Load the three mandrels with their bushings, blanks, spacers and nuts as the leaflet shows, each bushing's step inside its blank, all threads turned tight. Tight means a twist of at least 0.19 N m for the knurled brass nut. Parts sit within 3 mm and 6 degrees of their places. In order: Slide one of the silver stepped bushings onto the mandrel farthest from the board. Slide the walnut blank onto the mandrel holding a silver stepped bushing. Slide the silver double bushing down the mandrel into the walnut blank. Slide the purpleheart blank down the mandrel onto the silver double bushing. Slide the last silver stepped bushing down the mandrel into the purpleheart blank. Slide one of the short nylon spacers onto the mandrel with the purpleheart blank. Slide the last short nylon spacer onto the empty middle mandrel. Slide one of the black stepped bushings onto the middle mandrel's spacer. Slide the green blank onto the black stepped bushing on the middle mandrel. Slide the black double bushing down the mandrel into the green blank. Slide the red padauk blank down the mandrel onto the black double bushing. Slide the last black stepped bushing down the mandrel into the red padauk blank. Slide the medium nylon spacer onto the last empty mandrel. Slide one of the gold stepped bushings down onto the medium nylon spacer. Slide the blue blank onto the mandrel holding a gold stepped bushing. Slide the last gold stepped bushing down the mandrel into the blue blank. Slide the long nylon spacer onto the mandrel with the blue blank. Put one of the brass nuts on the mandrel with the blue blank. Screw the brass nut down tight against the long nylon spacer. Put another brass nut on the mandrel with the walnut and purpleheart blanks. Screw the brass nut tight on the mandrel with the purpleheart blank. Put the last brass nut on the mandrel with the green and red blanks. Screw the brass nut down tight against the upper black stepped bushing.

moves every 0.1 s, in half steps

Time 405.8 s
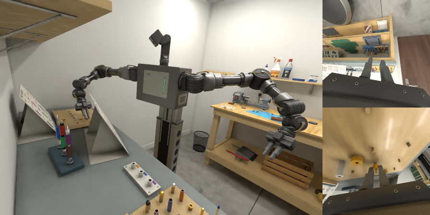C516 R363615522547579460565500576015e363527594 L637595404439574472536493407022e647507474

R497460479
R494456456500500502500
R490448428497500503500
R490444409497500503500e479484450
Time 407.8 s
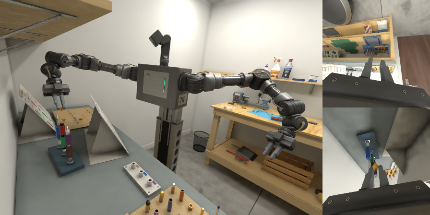C516 R376567430545579458568501574015e359508524 L637595404439574472536493407022e647508474

R527488410
R520496431
R509500459
R504500482
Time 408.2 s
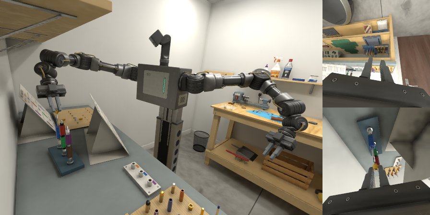C516 R380566417545579458568500573015e366507509 L637596404439574472536493407022e647508474

hold
hold
hold
hold
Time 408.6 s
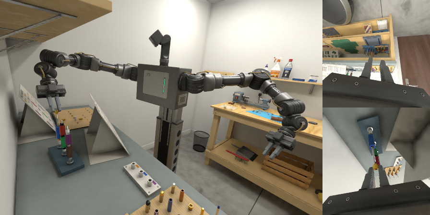C516 R380566417545579458568500573015e366507508 L637595404439574472536493407022e647508474

R500502500
R498506502
R498508502
R498510502
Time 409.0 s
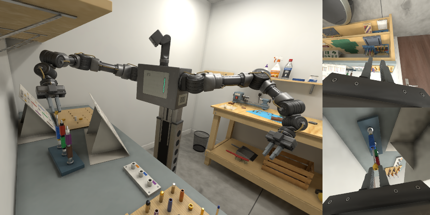C516 R380567417545579458568500573015e366508508 L637595404439574472536493407022e647508474

R500512500
R500512500
R500510500
hold
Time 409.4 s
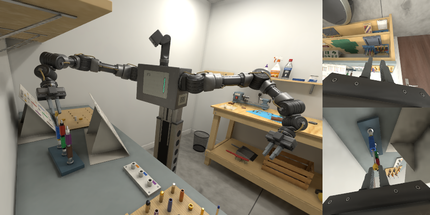C516 R380569417545579458568500573015e365509508 L637595404439574472536493407022e647508474

hold
R500500500
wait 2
R500516500
R500534500
R500554500
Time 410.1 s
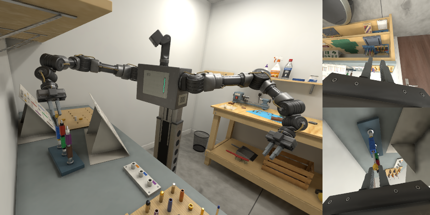C516 R380572417545579458568500573015e365511508 L637595404439574472536493407022e647508474

R500562500
R500554500
R500538500
R500524500
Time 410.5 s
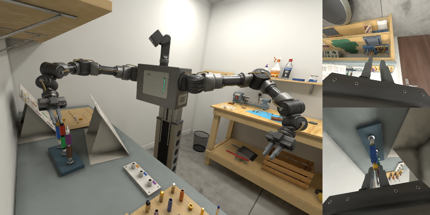C516 R380582417545579458568500573014e365517508 L637595404439574472536493407022e647508474

R500518500
R500510500e500500500
Re502496500
hold
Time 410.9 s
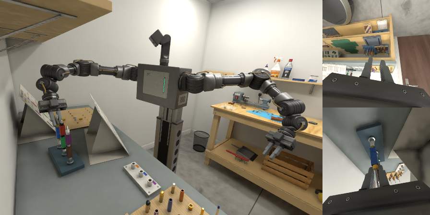C516 R380584417545579458568500573014e365518508 L637595404439574472536493407022e647507474

hold
hold
R500502500500500500510
hold
hold
